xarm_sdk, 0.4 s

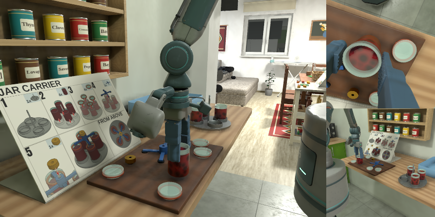R 493 143 88, 0 0 -100, 14 99 0, 59. Base. Camera 346 700 361, 29 -92 -25, -95 -30 0
arm.set_servo_cartesian([493.0, 142.7, 87.9, -179.8, 0.0, 171.7])
arm.set_gripper_position(554)
base.move(0.0, 0.0, 0.0)

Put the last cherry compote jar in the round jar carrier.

arm.set_servo_cartesian([484.7, 64.1, 119.9, -179.7, 0.0, 171.7])
arm.set_gripper_position(418)
base.move(0.0, 0.1, 0.0)
